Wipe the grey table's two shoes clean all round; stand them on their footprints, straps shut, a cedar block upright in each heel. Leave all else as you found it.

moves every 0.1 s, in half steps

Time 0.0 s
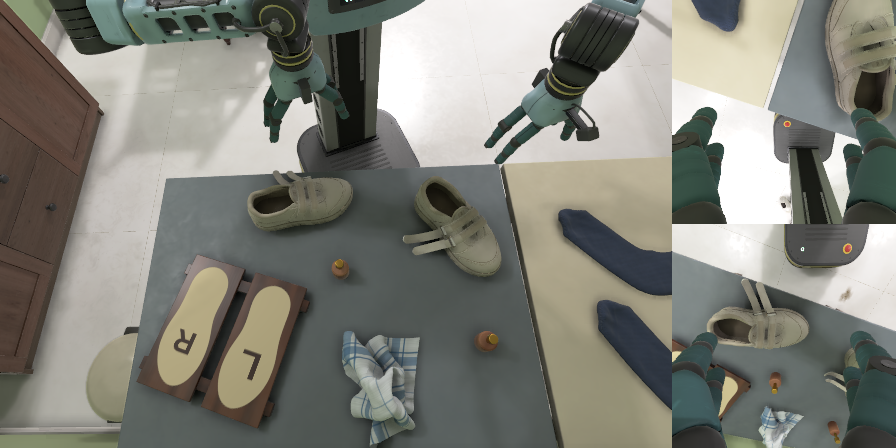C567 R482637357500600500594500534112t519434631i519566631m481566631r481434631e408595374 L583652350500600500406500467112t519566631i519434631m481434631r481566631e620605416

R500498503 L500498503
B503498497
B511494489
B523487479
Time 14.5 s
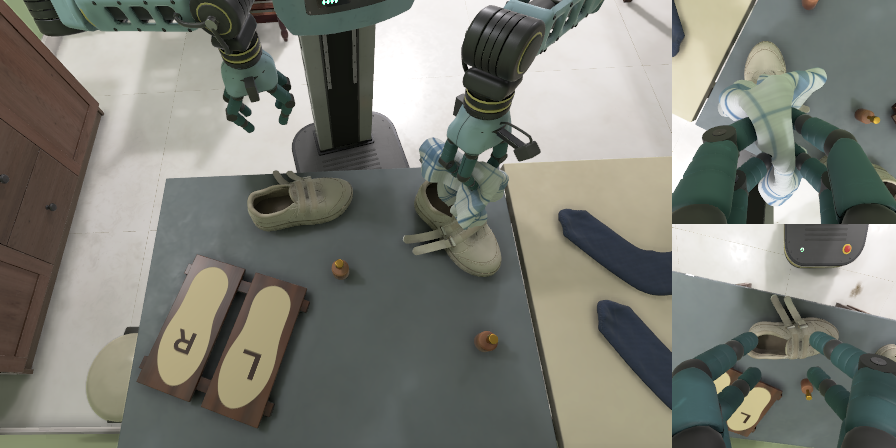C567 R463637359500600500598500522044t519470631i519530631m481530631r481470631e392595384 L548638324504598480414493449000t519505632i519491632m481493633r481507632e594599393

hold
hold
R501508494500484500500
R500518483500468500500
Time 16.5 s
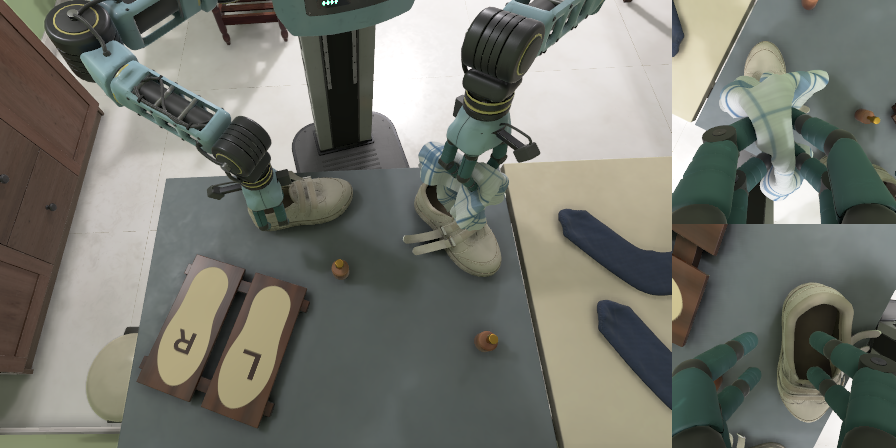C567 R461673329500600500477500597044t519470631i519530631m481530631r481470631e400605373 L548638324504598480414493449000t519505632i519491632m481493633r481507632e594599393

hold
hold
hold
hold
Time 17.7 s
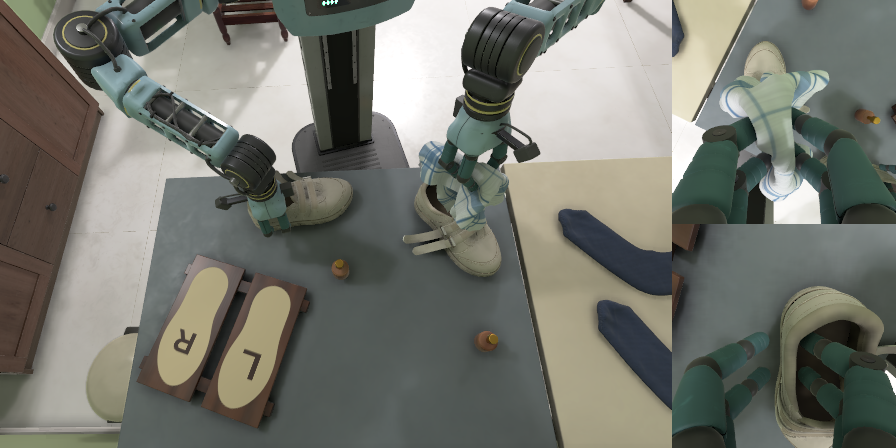C567 R460685329500600500477500597024t519481631i519520631m481520631r481480631e400609372 L548638324504598480414493449000t519505632i519491632m481493633r481507632e594599393

Rt500505500i500495500m500495500r500505500
Rt500505500i500495500m500495500r500505500
Rt500505500i500495500m500495500r500505500
Rt500505500i500495500m500495500r500505500
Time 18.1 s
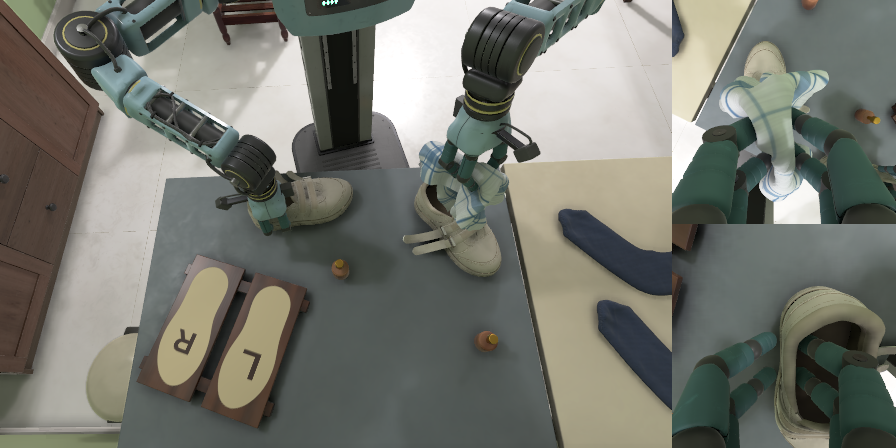C567 R460685329500600500477500597012t519487631i519515631m481514631r481486631e400610372 L548638324504598480414493449000t519505632i519491632m481493633r481507632e594599393

Rt500505500i500495500m500495500r500505500
Rt500505500i500495500m500495500r500505500
Rt500505500i500495500m500495500r500505500
Rt500499500i500501500m500495500r500502500
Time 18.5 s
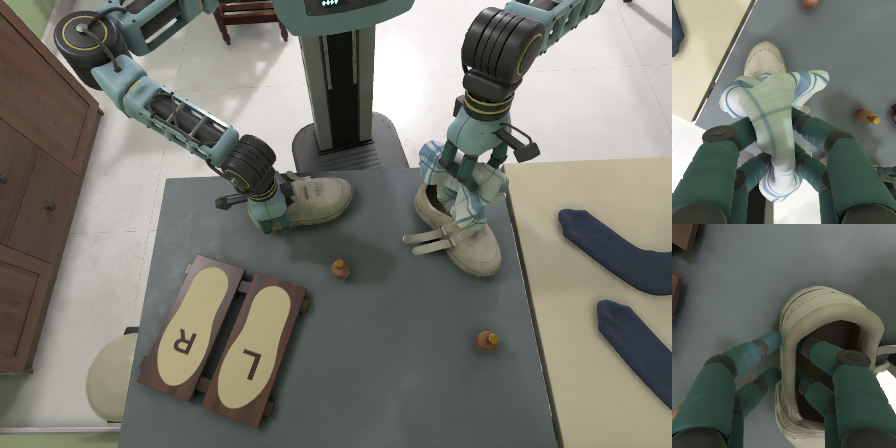C567 R460685329500600500477500597005t519491631i519512632m481509631r481490632e400610372 L548638324504598480414493449000t519505632i519491632m481493633r481507632e594599393

R501500502t500499500i500500499m500495500r500499500
Rt500510495i500483492m500486493r500515493
Rt500521490i500470483m500473483r500529483
Rt500527483i500462473m500465472r500538472
Rt500525484r500536473
hold
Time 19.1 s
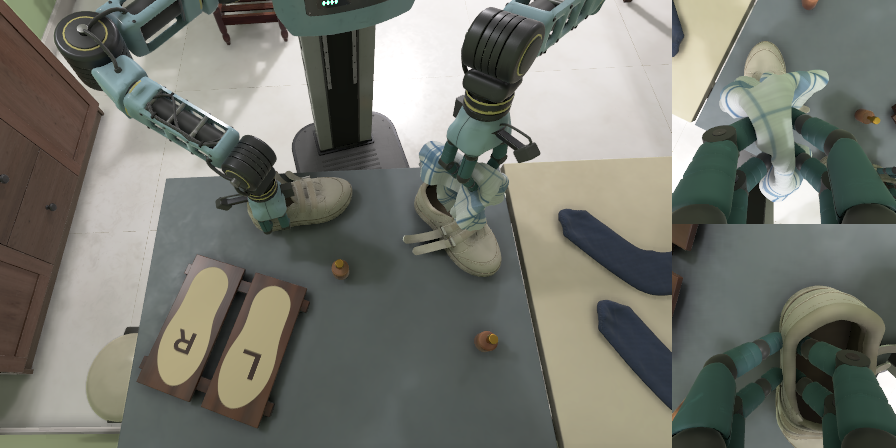C567 R460685329500600500477500597000t519494630i519510631m481507631r481492630e400610372 L548638324504598480414493449000t519505632i519491632m481493633r481507632e594599393

R501484504500502500500t500524485r500535474 L491500511498496504500
R497458507500506500500m500465472 L472502526497488510500
R490444520500526500500 L442508547495476521500
R479452540502554499500 L416512568495464531500
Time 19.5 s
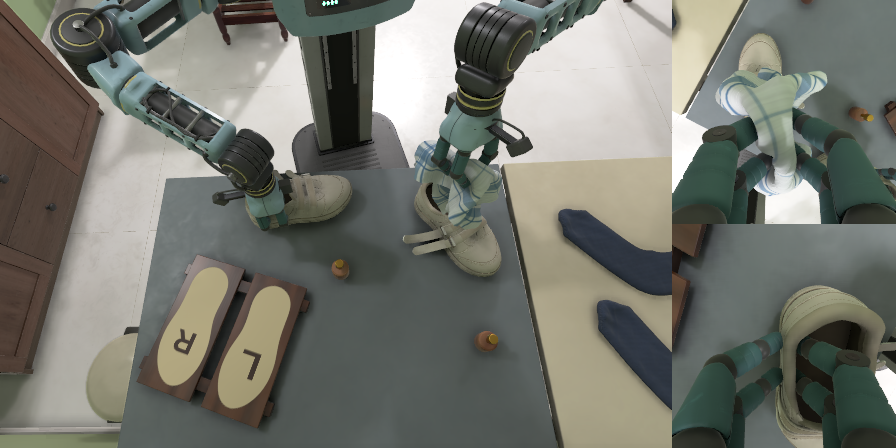C567 R460680330500600499482500598000t519494630i519510631m481507631r481492630e399608374 L544638327501598478418488444000t519505632i519491632m481493633r481507632e595600394

R472470560502580499500e460494541 L395514583496456540500
R471486573502594499500e458500548 L384516592497452544500
R476494579502600499500e461502548 L378518593500452547500
R485498582502602499500 L377520596502450548500
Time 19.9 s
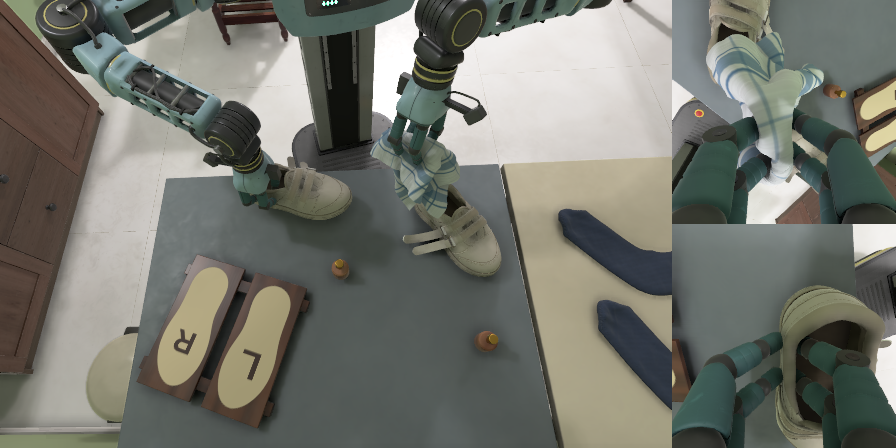C567 R455677340500600499531501595000t519494630i519510631m481507631r481492630e391608382 L524641341485595473440470426000t518505632i519491632m481493633r481507632e597604394

R494498584502602499500 L377518596505452548500
R501498583502602499500 L375520597507452551500
R506504577502596499500 L374520596510454552500
R508516563502584499500 L374520596511454553500
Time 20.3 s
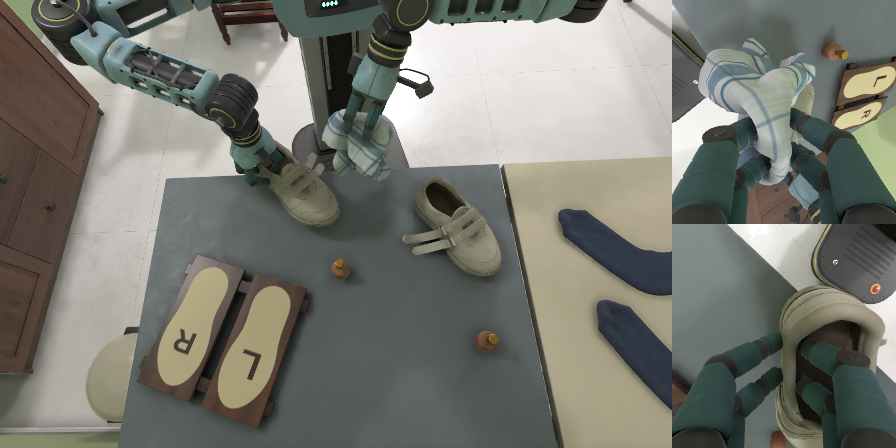C567 R454677354500600499579500561000t519494630i519510631m481507631r481492630e386610388 L503645356467589468474459412000t518505632i519491632m481493633r481507632e594608392

R502528543502562499500 L382536590513462545500
R487534519502536499500 L397568579509474533500
R474532502 L413600568506486518500
R467526489 L426620558
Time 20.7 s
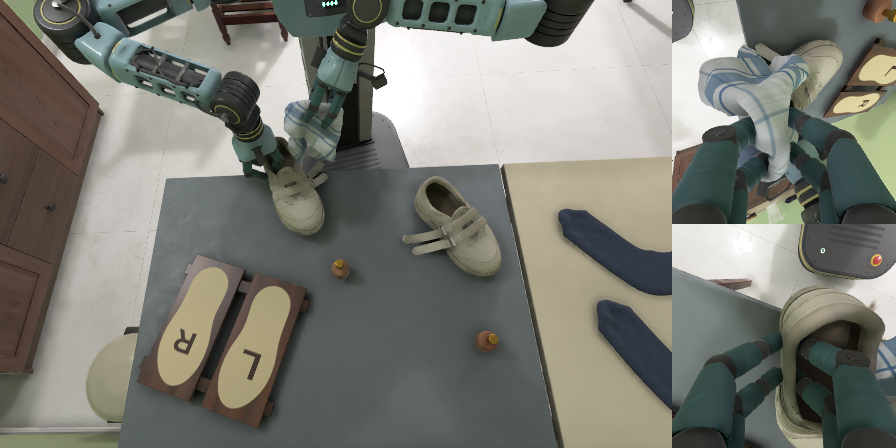C567 R452682359500600500593500537000t519494630i519510631m481507631r481492630e385612391 L484654369455583466499461408000t518505632i519491632m481493633r481507632e584615387

R473518490 L438622547501498504500e439560487
R484514495 L451614531e449558495
R494508499 L464600511e458552500
L475588493e472544503
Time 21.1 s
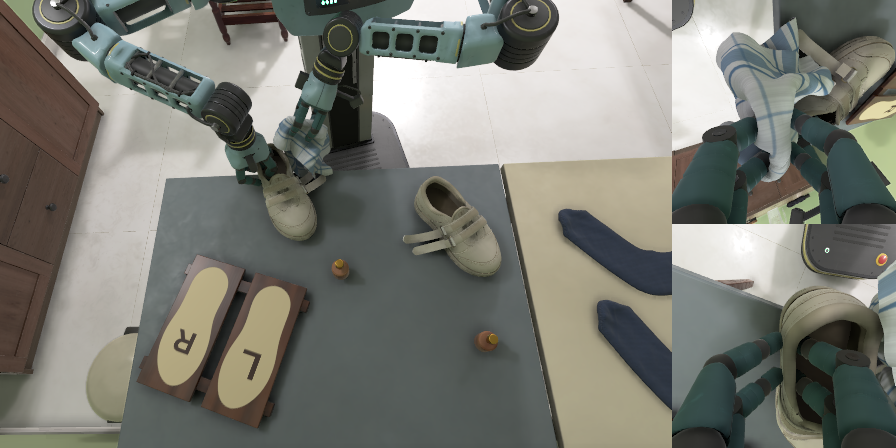C567 R449685357500600500593500537000t519494630i519510631m481507631r481492630e384613393 L474674375454582466501462408000t518505632i519491632m481493633r481507632e575625385

R501504502 L484572477501496502500
L491552467505490504500
L497534465513474511500
L502518472523456518500
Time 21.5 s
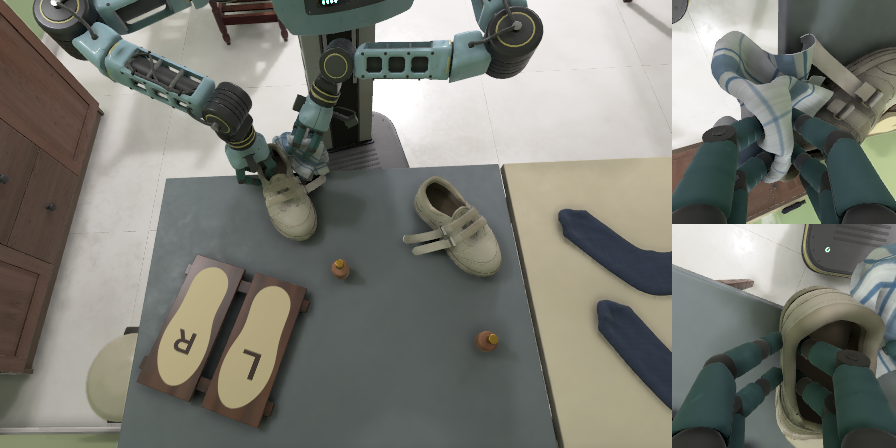C567 R449685357500600500593500537000t519494630i519510631m481507631r481492630e384613393 L472684370454582466506465407000t518505632i519491632m481493633r481507633e573631386

L502508479533440525500
L502504482541430530500e506548518
L502502482542424531500e501548519
L502502482542424531500e500546520
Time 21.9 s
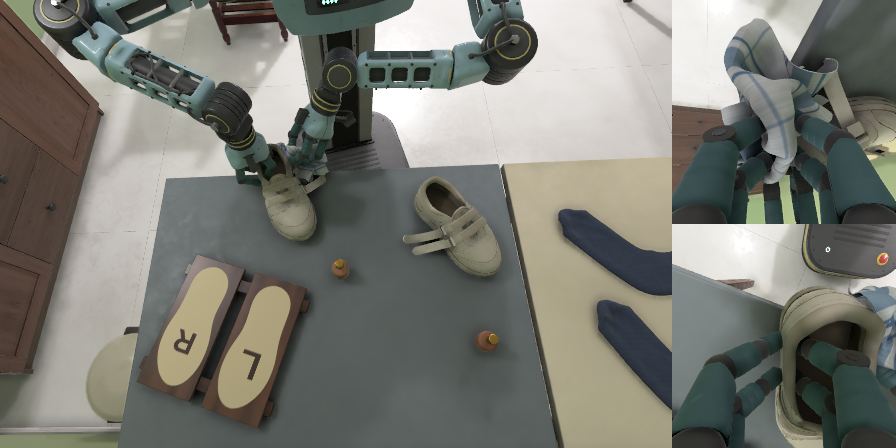C567 R449685357500600500593500537000t519494630i519510631m481506631r481492630e384613393 L472685367454582466545489412000t519505632i519491632m481493632r481507632e574639389

L500502483537430527500
L498502484532442524500
L498502487522460516500
hold
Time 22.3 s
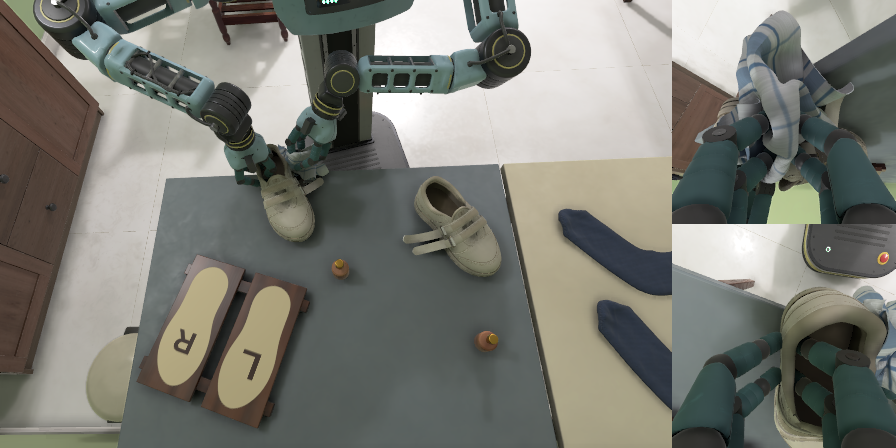C567 R448685357500600500593500536000t519494630i519510631m481506630r481492631e384613393 L473686365454582466573514433000t519505632i519491632m481493632r481507633e574645392

hold
hold
L496500498
Rt499523486i500463472m500466474
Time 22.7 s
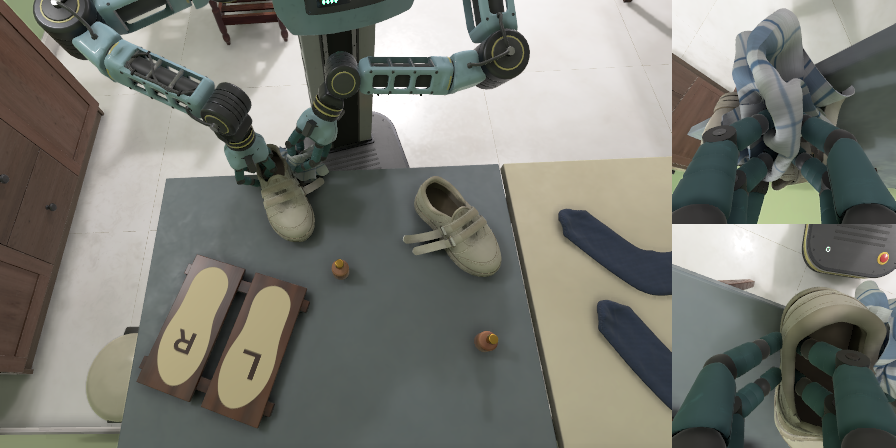C567 R448685357500600500593500536000t519494630i519510631m481506630r481492631e384613393 L473686364454582466575516436000t519505632i519491632m481494632r481508633e574646392

L497500500500500500500
hold
Lm500537470
hold
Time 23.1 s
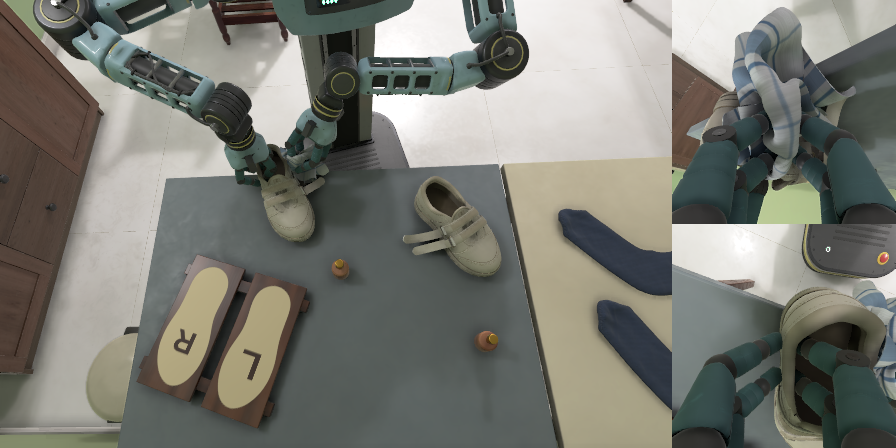C567 R448685357500600500593500536000t518494630i519509630m481506630r481492631e384613393 L473686364454582466576516437000t519505632i519491632m481495631r481508633e573646392

L497500502
L490500517
L480500537
L468500558
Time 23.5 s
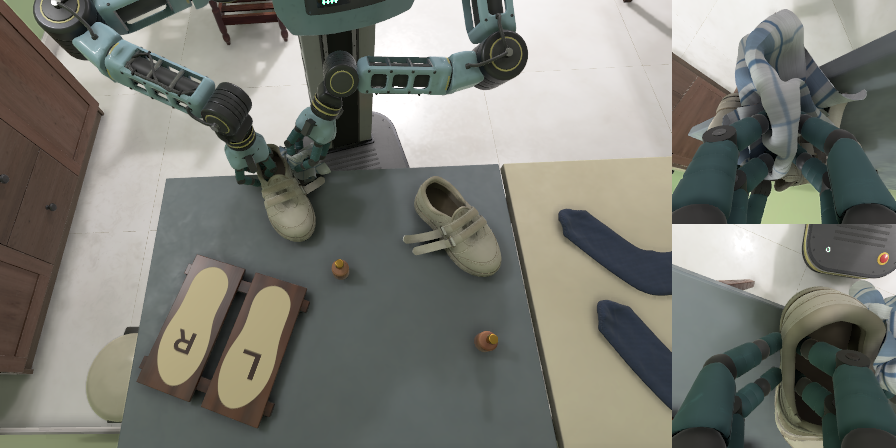C567 R448685357500600500593500536000t518493630i519509630m481506630r481492630e384613393 L472686366454582466576516437000t519505632i519491632m481496631r481508633e573647393

L462500570m500536471
L479500542
L506500498
L526500454
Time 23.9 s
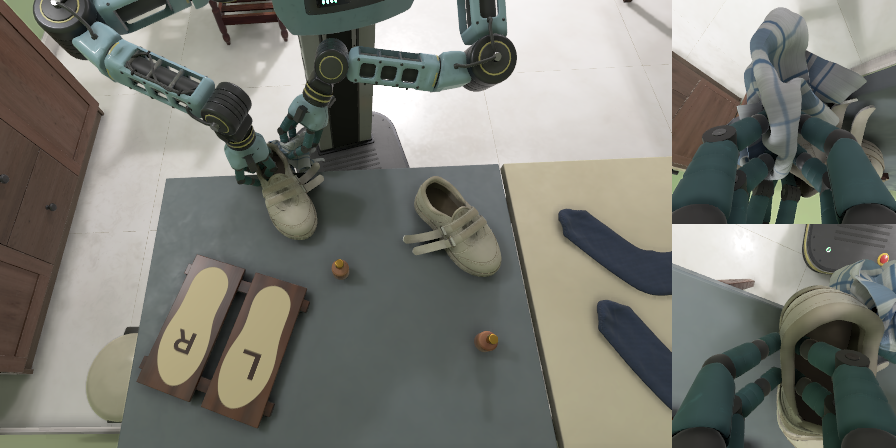C567 R448685357500600500593500537000t518492630i519508630m481506630r481492630e384613393 L468686373454582466576516437000t519505632i519491632m481496631r481508633e570649393

L529500435
L513500461t500470480i500541469m500536472r500459468
L493498507t500471481i500540471m500535474r500461470
L474498549t500470479i500541468m500536471r500459467
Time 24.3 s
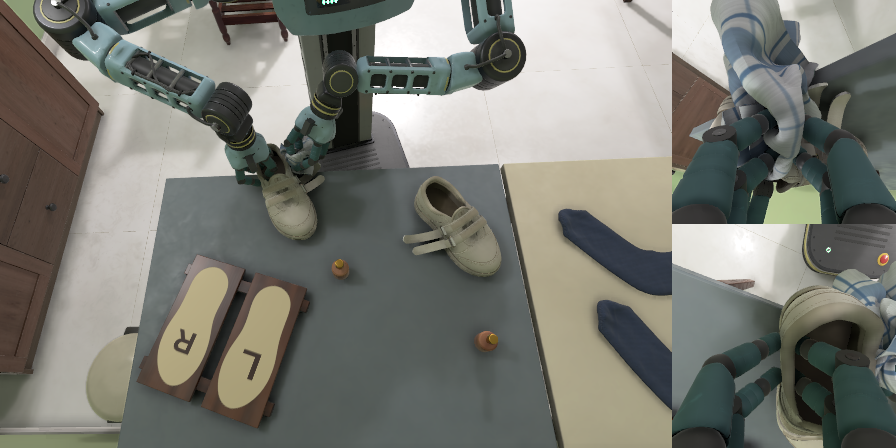C567 R448685357500600500593500537000t518492630i519508630m481506630r481492630e384613393 L472686366454582466576516437000t519505632i519491632m481496631r481508633e572648393

L463500569
L480498541
Rt500525485i500464474m500466474 L507500500t500470480i500541469
L526500457
